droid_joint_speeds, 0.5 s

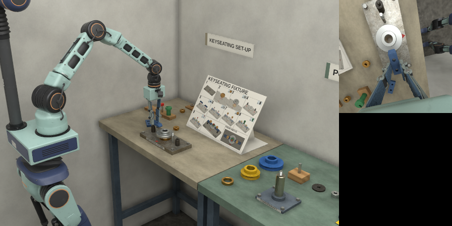R joints -16 44 -24 91 22 50 -107, 574 -6 95, 0 0 -100, -100 -1 0, 25. Torso joints 426. Base. Camera -615 -1649 988, 57 73 -39, 79 -62 -1

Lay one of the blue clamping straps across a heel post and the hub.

[0.01, 0.04, 0.02, 0.00, 0.01, -0.04, -0.01, 0.89, 0.000, 0.000, 0.000, 0.000]
